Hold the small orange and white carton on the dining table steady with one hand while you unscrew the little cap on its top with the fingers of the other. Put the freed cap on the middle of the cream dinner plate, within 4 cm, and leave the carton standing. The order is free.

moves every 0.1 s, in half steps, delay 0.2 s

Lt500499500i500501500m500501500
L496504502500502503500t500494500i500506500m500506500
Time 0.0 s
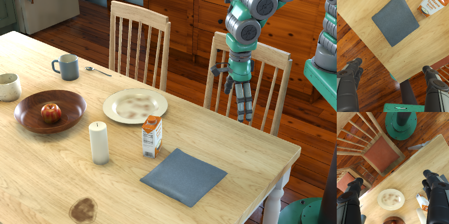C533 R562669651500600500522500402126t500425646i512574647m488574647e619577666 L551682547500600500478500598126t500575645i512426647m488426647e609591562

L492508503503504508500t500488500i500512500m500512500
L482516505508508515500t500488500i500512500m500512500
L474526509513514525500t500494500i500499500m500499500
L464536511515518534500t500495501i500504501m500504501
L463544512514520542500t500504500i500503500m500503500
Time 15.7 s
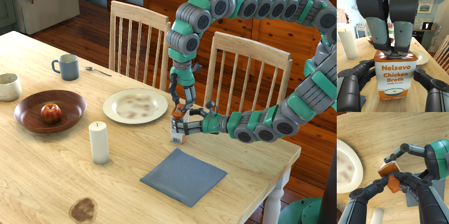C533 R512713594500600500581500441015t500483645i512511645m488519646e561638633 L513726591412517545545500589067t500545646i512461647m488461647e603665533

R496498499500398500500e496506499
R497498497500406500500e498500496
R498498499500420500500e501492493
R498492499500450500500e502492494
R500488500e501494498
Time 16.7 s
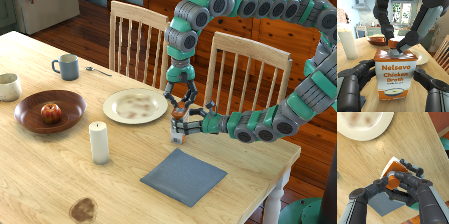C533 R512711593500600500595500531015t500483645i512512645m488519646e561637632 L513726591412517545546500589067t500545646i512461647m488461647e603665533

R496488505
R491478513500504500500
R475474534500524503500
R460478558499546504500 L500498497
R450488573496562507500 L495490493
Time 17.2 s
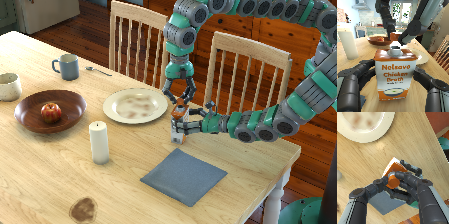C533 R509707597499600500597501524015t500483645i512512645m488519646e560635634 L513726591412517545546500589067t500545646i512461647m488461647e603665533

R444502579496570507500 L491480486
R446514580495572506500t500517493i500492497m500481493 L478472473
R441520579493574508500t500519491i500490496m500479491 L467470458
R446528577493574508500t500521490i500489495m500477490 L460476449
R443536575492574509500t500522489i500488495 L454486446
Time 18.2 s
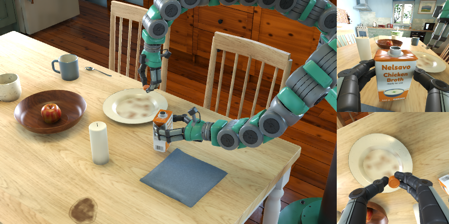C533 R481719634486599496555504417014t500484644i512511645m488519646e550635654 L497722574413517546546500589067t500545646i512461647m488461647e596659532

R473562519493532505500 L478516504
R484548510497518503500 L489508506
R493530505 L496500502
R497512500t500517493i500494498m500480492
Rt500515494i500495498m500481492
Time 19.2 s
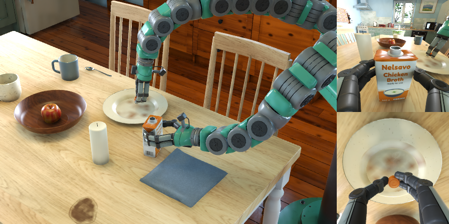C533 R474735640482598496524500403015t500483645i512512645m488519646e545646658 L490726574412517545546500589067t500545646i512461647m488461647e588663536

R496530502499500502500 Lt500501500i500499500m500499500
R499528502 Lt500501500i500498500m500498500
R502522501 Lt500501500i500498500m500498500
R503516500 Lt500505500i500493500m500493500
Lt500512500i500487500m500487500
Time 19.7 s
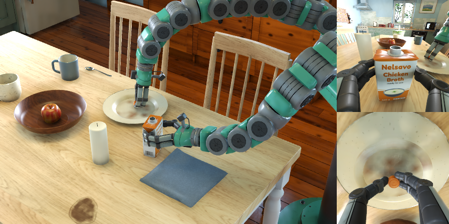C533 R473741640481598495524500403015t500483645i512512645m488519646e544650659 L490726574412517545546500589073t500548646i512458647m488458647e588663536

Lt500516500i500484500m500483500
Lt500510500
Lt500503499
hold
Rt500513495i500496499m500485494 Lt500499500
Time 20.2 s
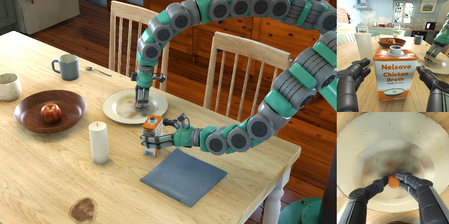C533 R473742640481598495524500403015t500483645i512512645m488519646e544651659 L490727574412517545546500589104t500562645i512441647m488440647e588664536

Rt500505498i500498499m500494498 L504498498
Rt500499500i500501500m500501500 L510496495
Rt500499500i500501500m500501500 L518494489
Rt500498500i500502500m500501500 L526494486
R500498500t500498500i500502500m500502500 L536490483
R500494500t500495500i500507500m500505500 L541486483500500497500
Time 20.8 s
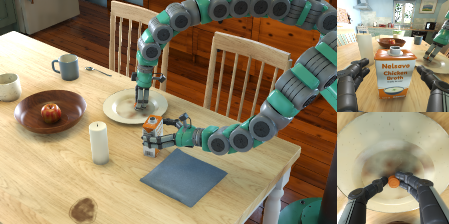C533 R473742640481598495524500403019t500481645i512513645m488521646e544651659 L492725572412517545545500589104t500562646i512441647m488440647e591662533

R500486500t500489500i500517501m500512500 L543480479498500496500e536468468
R502474501t500487500i500518501m500512500 L541476477497502495500
R506456502i500513501m500507500 L541472477495502493500
R513442503 L540470479497500492500
R520432504 L536464481497500495500
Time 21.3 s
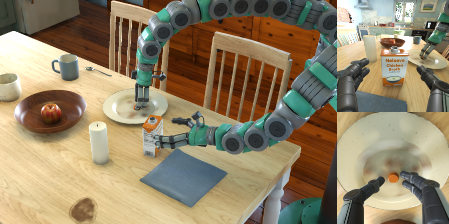C533 R473738640481598495524500403044t500469645i512529646m488532647e545647659 L503721567413520544545500589104t500562646i512441647m488440647e602655525

R526434507 L530462484497502495500
R532438509 L525466487
R535440509 L521470489498502496500
R532458506 L514476493498500496500
R523472504 L508482497
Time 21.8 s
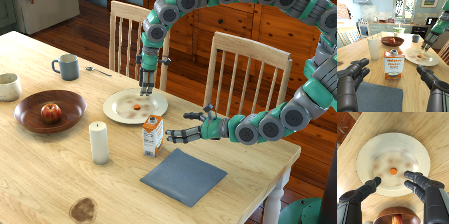C533 R479723642480598495524500403050t500466645i512532647m488533647e551634660 L511713563414525544545500589104t500562646i512441647m488440647e610646521

R511484502
R504496501 L501500498
hold
hold
hold
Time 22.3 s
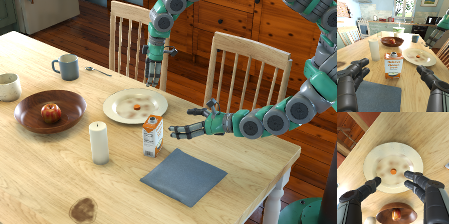C533 R484716643481598495524500403050t500466645i512532647m488533647e555626661 L513709562414527543545500589104t500562646i512441647m488440647e613642521

hold
hold
hold
hold
hold
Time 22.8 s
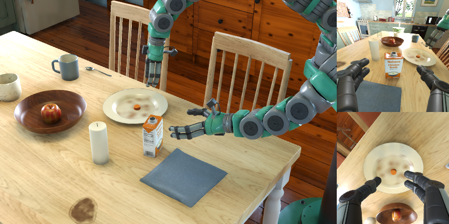C533 R484716643481598495524500403050t500466645i512532647m488533647e555626661 L513709562414527543545500589104t500562646i512441647m488440647e613642521

hold
hold
hold
hold
hold
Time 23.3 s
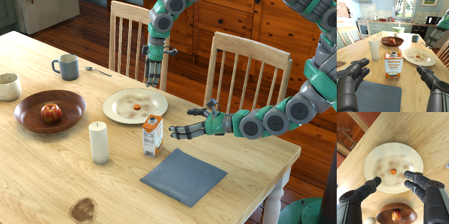C533 R484716643481598495524500403050t500466645i512532647m488533647e555626661 L513709562414527543545500589104t500562646i512441647m488440647e613642521

done
